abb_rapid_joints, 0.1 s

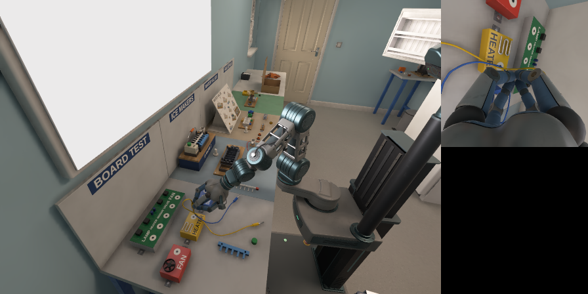R joints 15 -56 5 131 20 4 67, 629 154 126, 69 13 -72, 62 -61 48, 5, tips 0 -10 157, 13 0 160, 0 15 160, -12 0 157. Torso joints 540. Base. Camera 482 713 824, 8 -82 -57, -99 -11 2
MoveAbsJ [15.5,-56.1,5.1,130.7,20.3,3.6,66.9], vmax, fine, tool0;
g_MoveTo 5.2;
Set_thumb [0.0,-9.7,156.6];
Set_index [12.7,0.0,160.2];
Set_middle [0.0,14.5,159.5];
Set_ring [-11.7,0.0,157.4];
Set_torso [540.5];
Set_base [0.0,0.0,0.0];

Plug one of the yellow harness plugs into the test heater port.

MoveAbsJ [15.2,-56.4,8.4,133.4,21.4,-3.8,69.7], vmax, fine, tool0;
g_MoveTo 0.0;
Set_thumb [0.0,-7.2,155.3];
Set_index [1.0,0.0,154.6];
Set_middle [0.0,5.0,155.0];
Set_ring [-7.1,0.0,155.2];
Set_base [0.1,0.0,0.0];
